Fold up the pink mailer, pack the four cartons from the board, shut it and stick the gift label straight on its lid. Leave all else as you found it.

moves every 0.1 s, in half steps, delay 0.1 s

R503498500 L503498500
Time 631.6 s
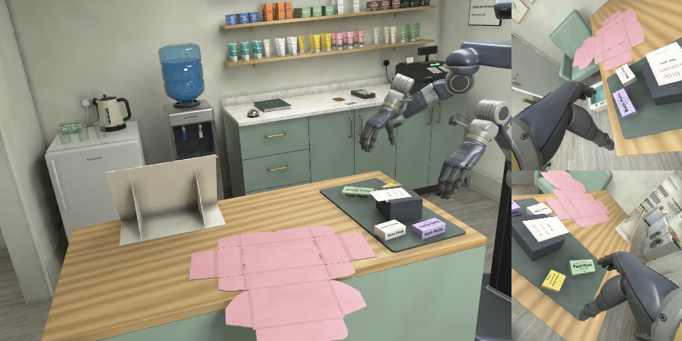C521 R606632629500600500412500453096t515488623i521606624m504606625r487607622l472604602e638626705 L634637535500600500588500547096t515512623i521394624m504394625r487393622l472396602e703646562

R503494500 L503494500
R503484500e499486499 L503484500e500486500
R503470500e500470500 L503472500e501470501
R503458500e500460500 L503458500e500458500
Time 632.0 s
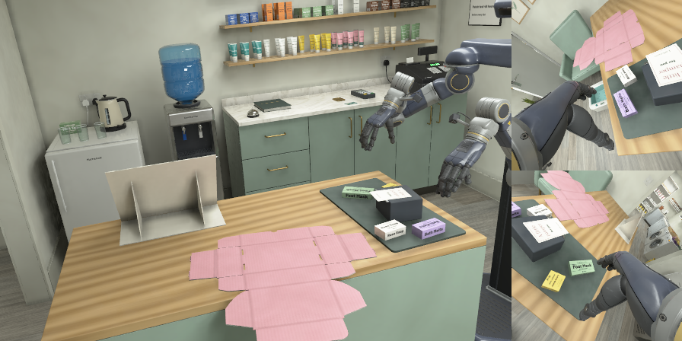C521 R606630629500600500412500453096t515488623i521606624m504606625r487607622l472604602e638625705 L634635535500600500588500547096t515512623i521394624m504394625r487393622l472396602e703644561

R503450500e497454497 L503448500e494454497
R503448500e494452497 L501446501e493452496
R501454501e497456497 L501456501e497456497
R501458501e499460499 L503462500e500460500
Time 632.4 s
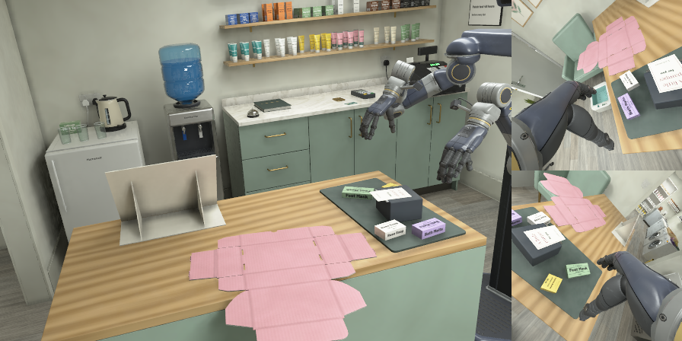C521 R606619629500600500412500453096t515488623i521606624m504606625r487607622l472604602e638615704 L634624535500600500588500547096t515512623i521394624m504394625r487393622l472396602e702635561

R503460500e499462499 L503462500e500462500
R503460500e499462499 L503460500e500462500
R503462500e501462499 L503460500e500460500
R503460500e500460500 L503458500e500458500
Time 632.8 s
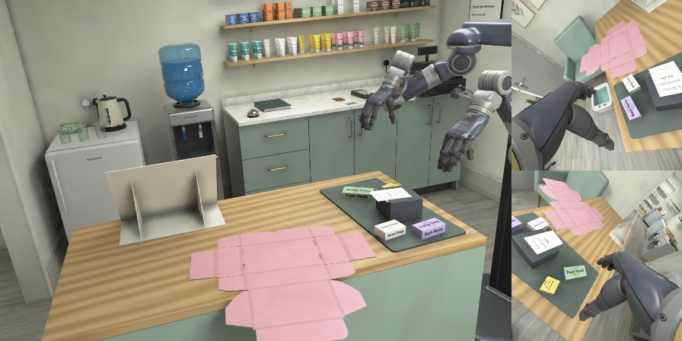C521 R606611629500600500412500453096t515488623i521606624m504606625r487607622l472604602e637606704 L634615535500600500588500547096t515512623i521394624m504394625r487393622l472396602e702626561

R503458500e500460500 L503460500e500460500
R503458500e499460499 L503460500e500460500
R503466500e503464500 L503466500e503464503
R503478500e507474501 L503478500e507472504
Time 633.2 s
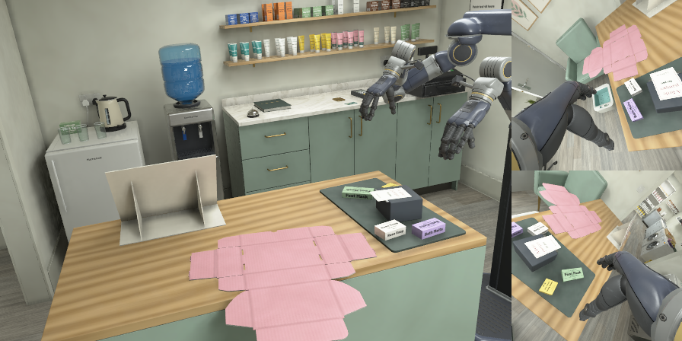C521 R606602629500600500412500453096t515488623i521606624m504606625r487607622l472604602e638597704 L634607535500600500588500547096t515512623i521394624m504394625r487393622l472396602e702617561

hold
hold
hold
hold
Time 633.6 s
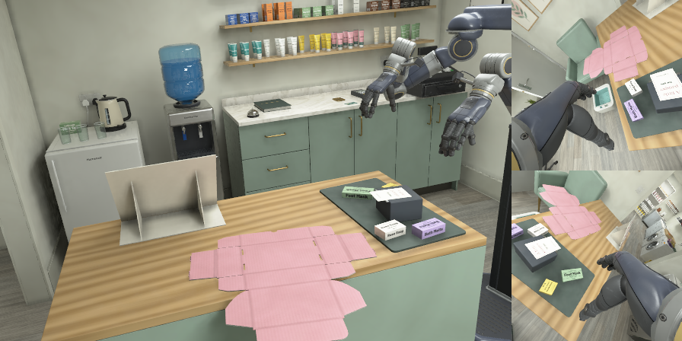C521 R606600629500600500412500453096t515488623i521606624m504606625r487607622l472604602e639594705 L634605535500600500588500547096t515512623i521394624m504394625r487393622l472396602e704614562

hold
hold
B498497503
B496492508
B494487513
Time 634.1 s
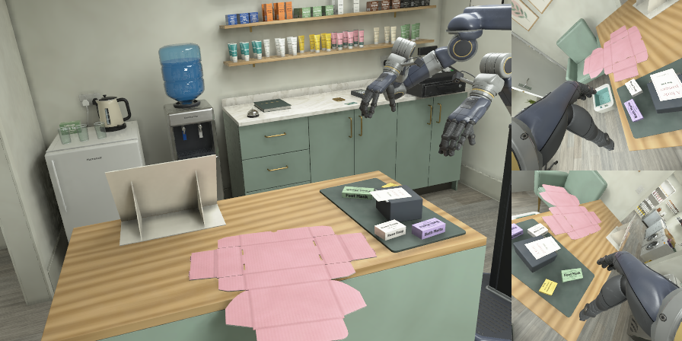C521 R606600628500600500412500452096t515488623i521606624m504606625r487607622l472604602e638594705 L634605535500600500588500548096t515512623i521394624m504394625r487393622l472396602e704614562

B492483517
B489479521
B487474526
B485470531
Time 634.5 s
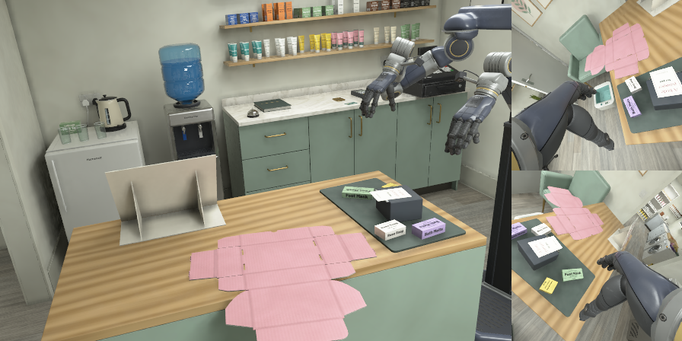C521 R606600630500600500415500448096t515488623i521606624m504606625r487607622l472604602e635594708 L639605538500600500585500552096t515512623i521394624m504394625r487393622l472396602e707614568

B483466535
B481461539
B480457542
B479454546
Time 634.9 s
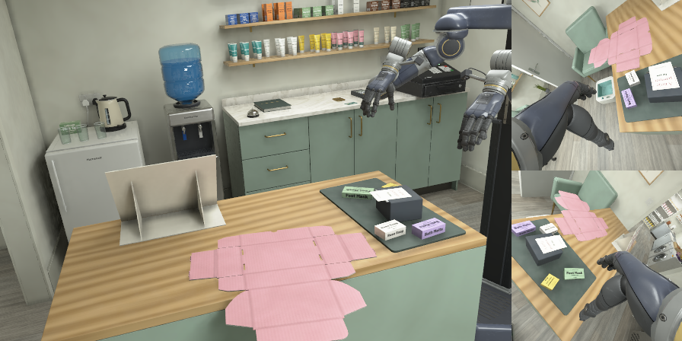C521 R607600632500600500421500439096t515488623i521606624m504606625r487607622l472604602e627594713 L650605545500600500579500561096t515512623i521394624m504394625r487393622l472396602e714614582

B477451549
L500498503 B475448553
B474445555
B474442558
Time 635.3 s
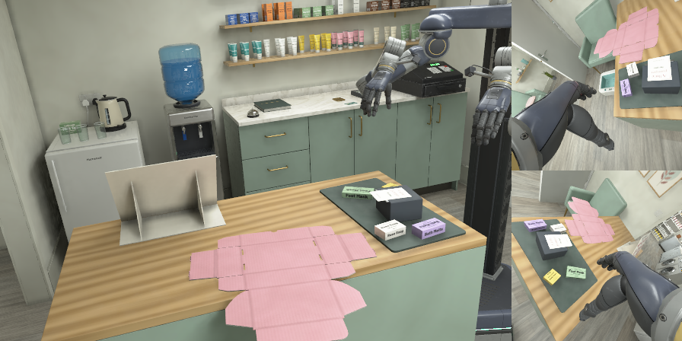C521 R607600637500600500431500428096t515488623i521606624m504606625r487607622l472604602e615594719 L663605556500600500569500572096t515512623i521394624m504394625r487393622l472396602e721613603

B473439560
B472438562
B471436563
B470435564
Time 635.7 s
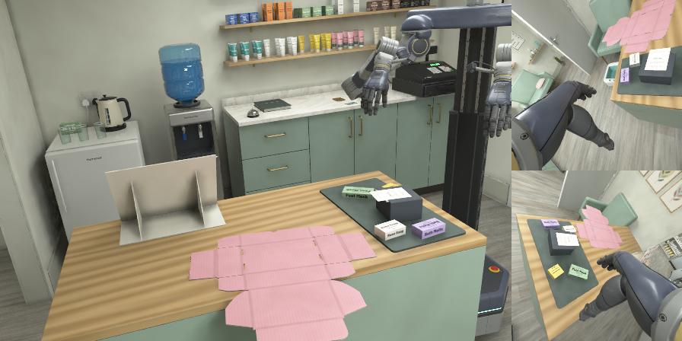C521 R607600642500600500445500416096t515488623i521606624m504606625r487607622l472604602e599594724 L676605573500600500555500584096t515512623i521394624m504394625r487393622l472396602e724613629

B470434566
B470434567
B470433566
B470433566
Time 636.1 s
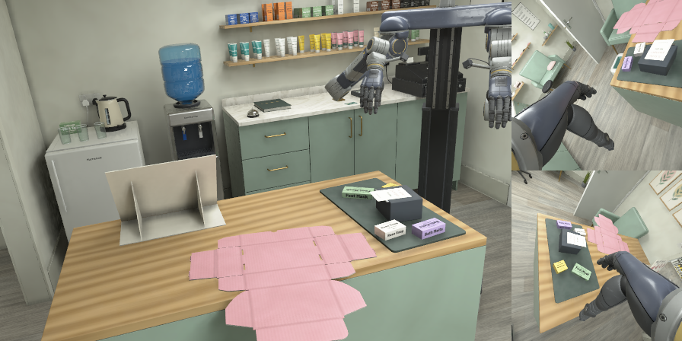C521 R606600647500600500463500407096t515488623i521606624m504606625r487607622l472604602e581594726 L687605594500600500537500593096t515512623i521394624m504394625r487393622l472396602e723613659

B471434566
B471435565
B471436563
B471437562
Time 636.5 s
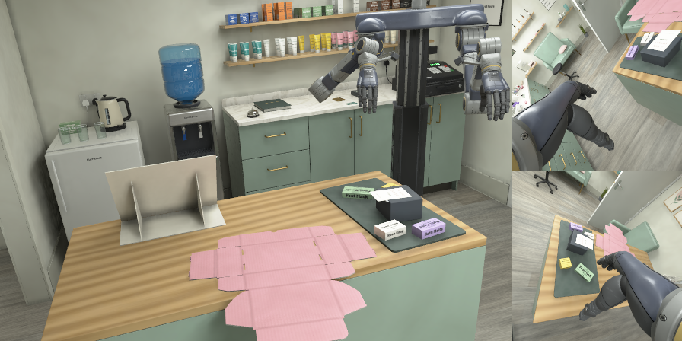C521 R603600652500600500483500402096t515488623i521606624m504606625r487607622l472604602e563594725 L693605617500600500517500598096t515512623i521394624m504394625r487393622l472396602e716613687

B472439561
B473442559
B475444556
B476447553
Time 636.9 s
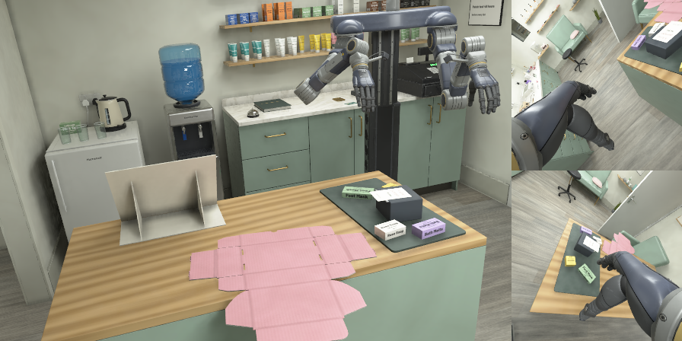C521 R599600657500600500501500400096t515488623i521606624m504606625r487607622l472604602e547594720 L695605639500600500499500600096t515512623i521394624m504394625r487393622l472396602e704613712

B477450550
B478453547
B479456544
B481461540
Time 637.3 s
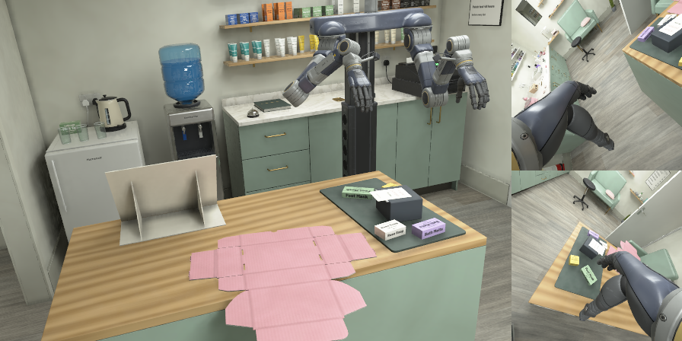C521 R596600659500600500517500401096t515488623i521606624m504606625r487607622l472604602e534594714 L693605656500600500483500599096t515512623i521394624m504394625r487393622l472396602e691613730

B483465535
B485469531
B486473528
B489477523
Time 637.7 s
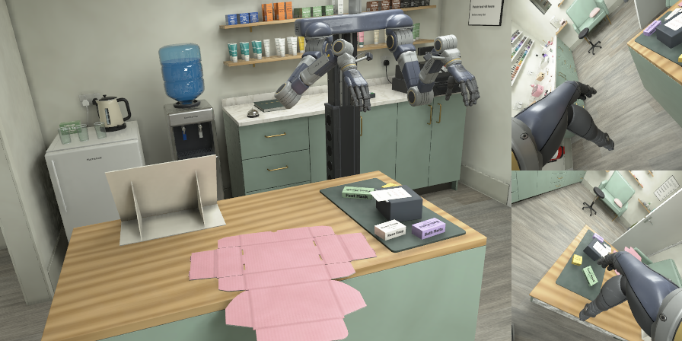C521 R593600661500600500528500404096t515488623i521606624m504606625r487607622l472604602e526594708 L690605669500600500472500596096t515512623i521394624m504394625r487393622l472396602e680613742

B491482518
B493487514
B495491509
B498495504
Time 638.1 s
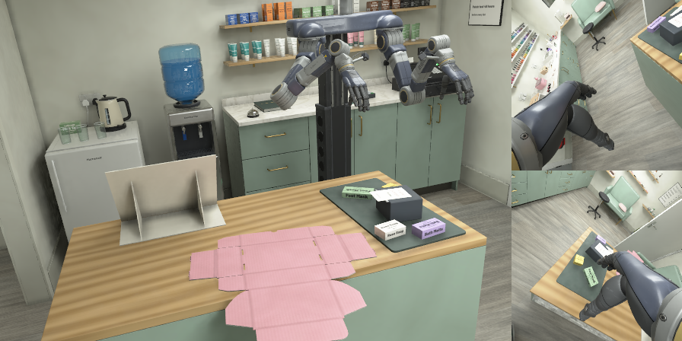C521 R592600661500600500534500406096t515488623i521606624m504606625r487607622l472604602e522594705 L688605675500600500466500594096t515512623i521394624m504394625r487393622l472396602e673613748

B499498501
B499496501
B498492503
B497488504
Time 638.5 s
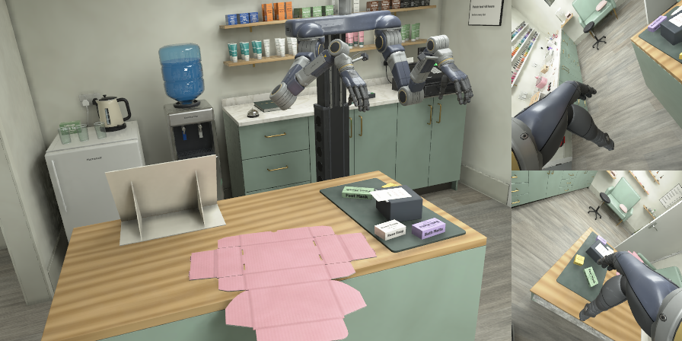C521 R592600661500600500534500406096t515488623i521606624m504606625r487607622l472604602e521594705 L688605676500600500466500594096t515512623i521394624m504394625r487393622l472396602e671613749

B496484505
B495479507
B494476508
B493472509
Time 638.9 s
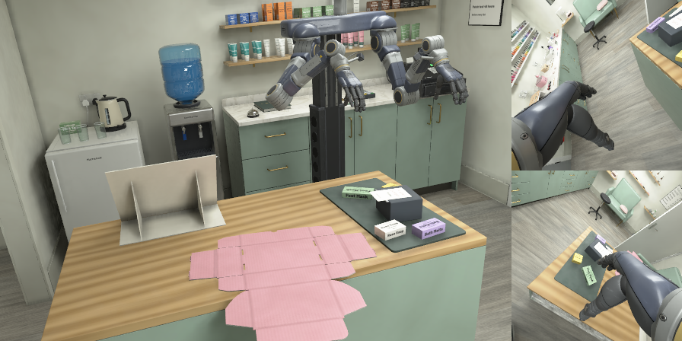C521 R587600661500600500536500407096t515488623i521606624m504606625r487607622l472604602e515594703 L683605677500600500464500593096t515512623i521394624m504394625r487393622l472396602e665613749

B492469510
B492465511
B491462512
B490459513
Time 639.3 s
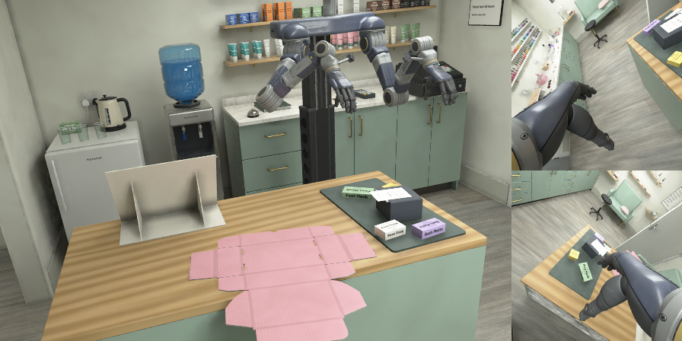C521 R577600659500600500539500408096t515488623i521606624m504606625r487607622l472604602e504594698 L673605678500600500461500592096t515512623i521394624m504394625r487393622l472396602e653613749

B489456514
B489453516
B488450517
B488447517
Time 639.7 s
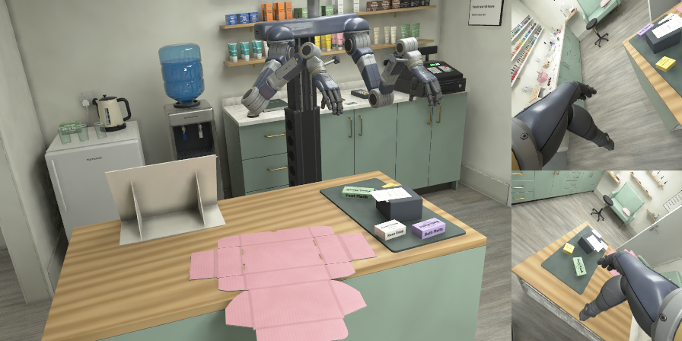C521 R563600655500600500543500410096t515488623i521606624m504606625r487607622l472604602e488594692 L658605679500600500457500590096t515512623i521394624m504394625r487393622l472396602e635613749

B487445517
B487443518
B486440519
B486438520
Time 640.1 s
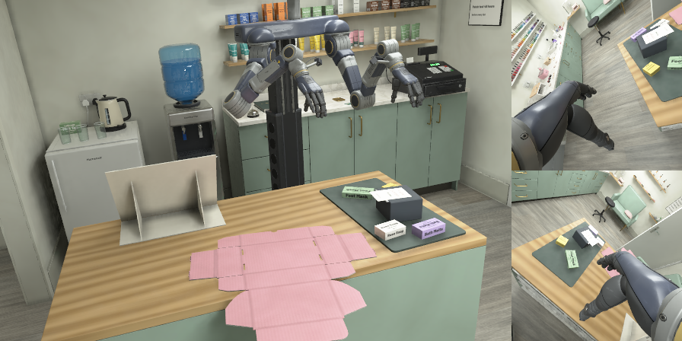C521 R546600650500600500548500412096t515488623i521606624m504606625r487607622l472604602e469594683 L639605679500600500452500588096t515512623i521394624m504394625r487393622l472396602e612613748

B485437521
B485436521
B485435521
B485434521
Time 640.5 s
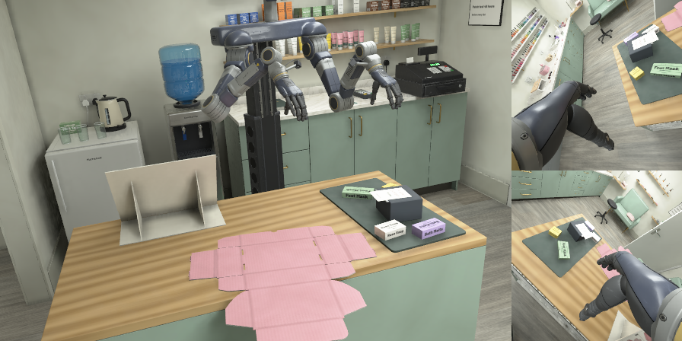C521 R526600643500600500553500415096t515488623i521606624m504606625r487607622l472604602e448594671 L618605678500600500447500585096t515512623i521394624m504394625r487393622l472396602e587613745

B484433522
B484433522
B484433522
B485432522
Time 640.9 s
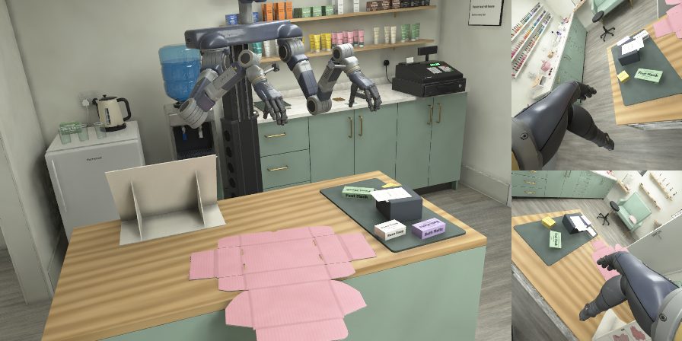C521 R507600634500600500559500419096t515488623i521606624m504606625r487607622l472604602e427594657 L595605675500600500441500581096t515512623i521394624m504394625r487393622l472396602e560613740

B485432522
B484433521
B484434521
B485435521
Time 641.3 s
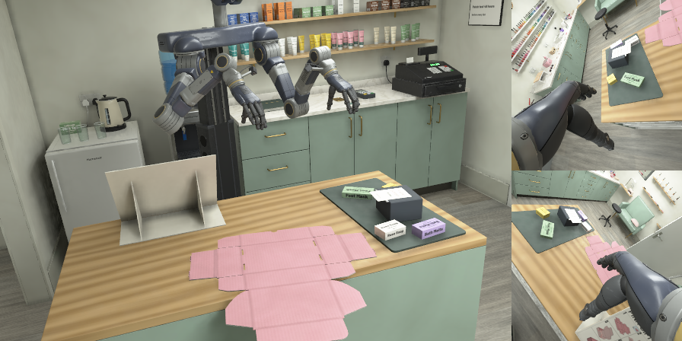C521 R487600624500600500564500423096t515488623i521606624m504606625r487607622l472604602e406594641 L573605670500600500436500577096t515512623i521394624m504394625r487393622l472396602e533613733

B486436521
B486438520
B486439520
B486441519
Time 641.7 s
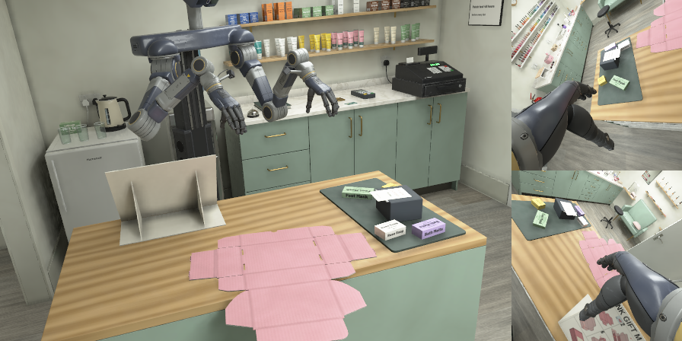C521 R469600613500600500569500427096t515488623i521606624m504606625r487607622l472604602e387594625 L552605665500600500431500573096t515512623i521394624m504394625r487393622l472396602e508613725

B486443519
B487445518
B488447517
B488450516
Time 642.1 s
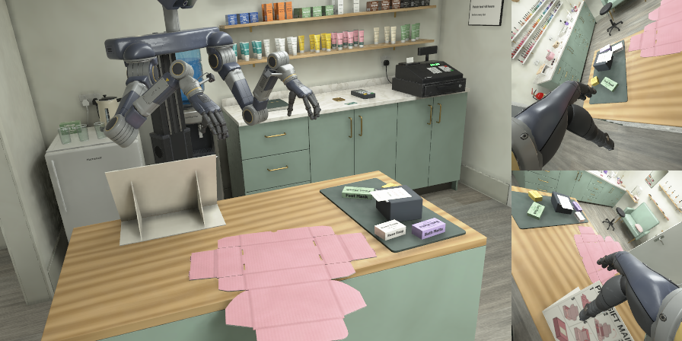C521 R454600602500600500573500432096t515488623i521606624m504606625r487607622l472604602e372594609 L533605659500600500427500568096t515512623i521394624m504394625r487393622l472396602e486613716

B488454515
B489457514
B491459513
B491462512
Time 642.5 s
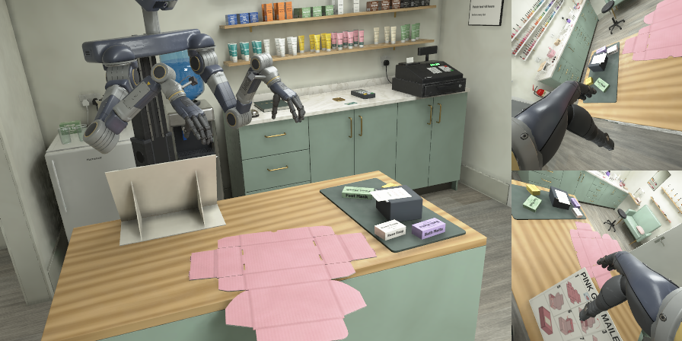C521 R441600593500600500576500435096t515488623i521606624m504606625r487607622l472604602e359594596 L518605653500600500424500565096t515512623i521394624m504394625r487393622l472396602e469613709

B492466511
B493469510
B493473509
B494477508
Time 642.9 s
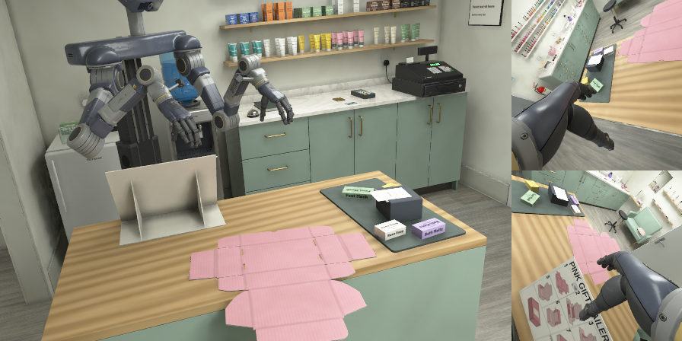C521 R433600585500600500578500438096t515488623i521606624m504606625r487607622l472604602e350594586 L508605648500600500422500562096t515512623i521394624m504394625r487393622l472396602e456613702

B495481506
B496484505
B497488504
B498492503
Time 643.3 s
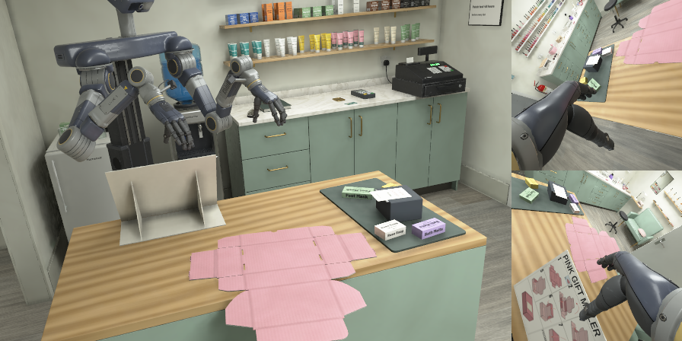C521 R428600581500600500579500439096t515488623i521606624m504606625r487607622l472604602e345594580 L501605646500600500420500561096t515512623i521394624m504394625r487393622l472396602e449613698

hold
hold
hold
R493500496506512505500t500505501i500496501m500495500r500495500l500497502
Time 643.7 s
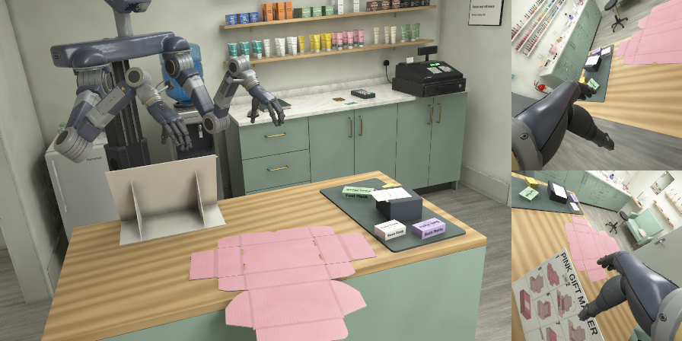C521 R427600580500600500580500440096t515488623i521606624m504606625r487607622l472604602e344594578 L500605645500600500420500560096t515512623i521394624m504394625r487393622l472396602e447613697

R484504485513526509500t500512501i500488501m500488500r500488500l500491505
R482504481516530509500i500487501m500488500r500488500
R484506482518530510500t500506500i500490500m500489500r500489500l501491504e508478488
R485504484516530512500t500505500m500495500r500495500l501497501e499466480
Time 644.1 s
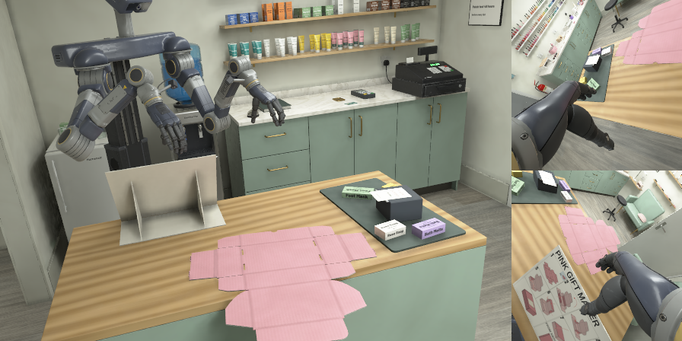C521 R425601578495600509569510429082t515498624i521594626m504596625r488596622l472597606e346593578 L500605645500600500420500560096t515512623i521394624m504394625r487393622l472396602e447613697

R482504484515530511500t500506501i500499500m500499500r500497500l500497501e496462480
R482504484515530511500t500518500i500493500m500497500e495464482
R482504484515530511500t500505500i500498500m500498500e498464485
R485506487515530511500t500511500i500493500m500495500e498466487
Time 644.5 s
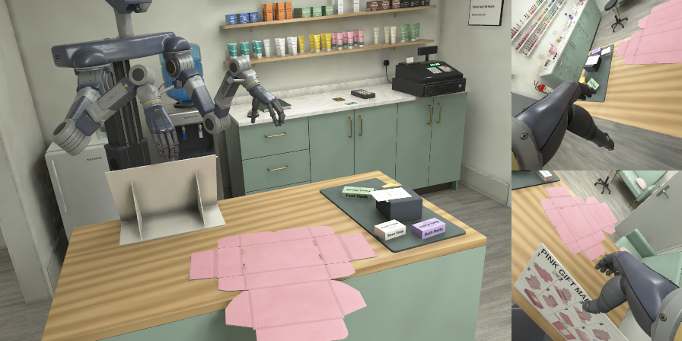C521 R421602574491597523550524417069t515507625i521589626m504591625r488591622l472593608e345586574 L500605645500600500420500560096t515512623i521394624m504394625r487393622l472396602e447614697

R485510489515528511500t500498500i500497500r500496500l501494501e497468489
R484518494513524509500m500495500r500495500e491476492
R483526501510520507500t500503499i500498500m500498500r500493500l500494501e486484495
R485536514t500499500i500499500m500497500r500497500e480490498
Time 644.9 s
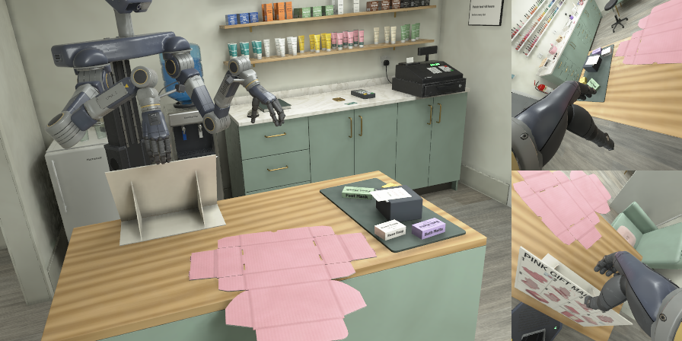C521 R418605572489593536529537412058t515512625i521584626m504586625r488588622l473587609e344579571 L500605645500600500420500560096t515512623i521394624m504394625r487393622l472396602e447613697

R491538522501502501500t500505500i500496500r500495500l500497500e482494500
R494530522t501517498i500489499m500494499e487494499
R495522517t500503500i500496500m500495500r500495500l500496500e492496500
R496518513i500499500m500495500e496502502
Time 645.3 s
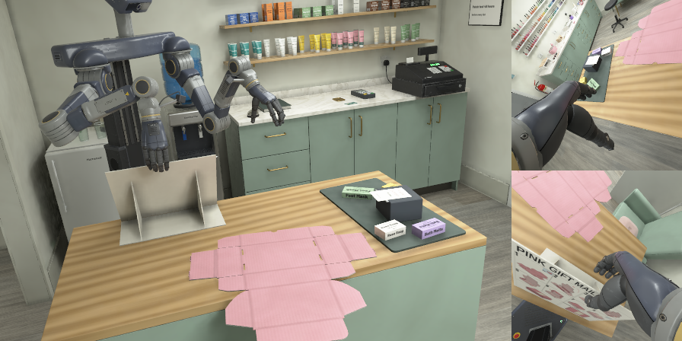C521 R415613575489592539524540412048t515518624i521579625m504583625r488582622l473583609e339577571 L500605645500600500420500560096t515512623i521394624m504394625r487393622l472396602e447613697

R498516511t499495500i500500501r500496500l500496500e497508503
R498516511t500502500i500498500m500501500r500496500l500496500e497510503
R496516513t501512498i500493499m500499500r500494500l500495500
R495516514t500502500i500497499m500495500r500496500
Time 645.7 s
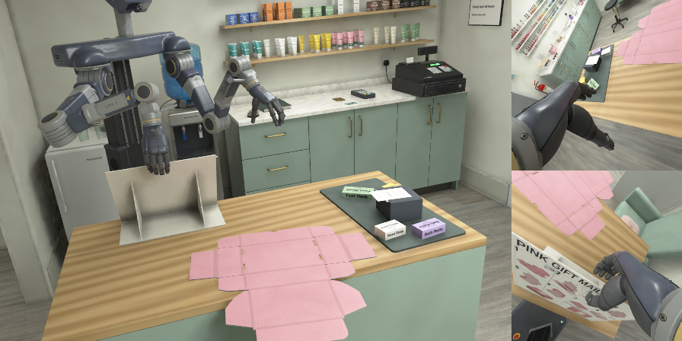C521 R415617577489592539524540412044t515518624i521576626m504578625r488577622l472579609e338579572 L500605645500600500420500560096t515512623i521394624m504394625r487393622l472396602e447613697

R495516512i500498500m500495500
Rt499497501i500501500m500499500
R499502504t501511498i500494499m500499499
Rt500499500i500501500m499500500
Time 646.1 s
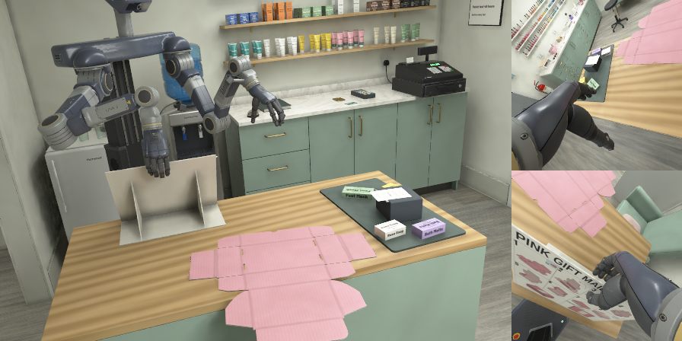C521 R414620579489592539524540412037t515521624i521573625m504574625r488574622l472576609e337581573 L500605645500600500420500560096t515512623i521394624m504394625r487393622l472396602e447613697

Rt501509498i500495499m500496499r500494500l500494500
Rt499499501i500499501m500498501r500496500l500497500
Ri500497501m500496501r500495500l500495500
Rt499500501i500498501m500496501r500495500l500495500
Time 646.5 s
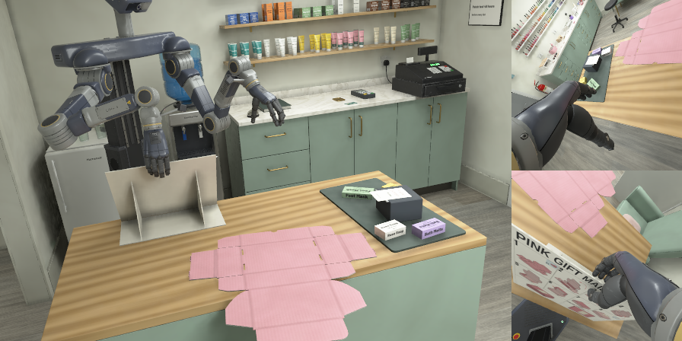C521 R414620579489592539524540412027t516529623i521569625m504572625r488570622l472572609e337581573 L500605645500600500420500560096t515512623i521394624m504394625r487393622l472396602e447613697

Rt500502501i500495500m500495500r500495500
Rt500503501i500494500m500494500r500495500l500495500
Rt500504500i500494500m500494500r500495500l500495500
Rt500505500i500495500m500494500r500495500l500495500
